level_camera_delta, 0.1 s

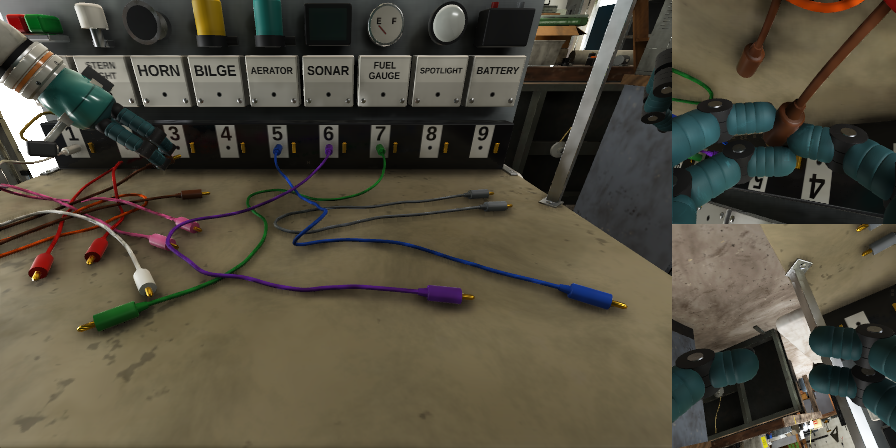R 343 61 314, 0 74 67, -93 -25 28, 26, tips 0 -22 130, 12 21 131, -12 21 131. L -249 137 447, 54 75 39, -71 16 69, 0, tips 0 11 130, 12 -12 132, -12 -1 126. Base. Head 0 29. Camera 193, 0 48 88, 100 0 0

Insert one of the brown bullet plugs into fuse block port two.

R500500500500500500499t500500500i500500500m500501500 L498468499500496499500t500491495i500516489m500498501 B500500500
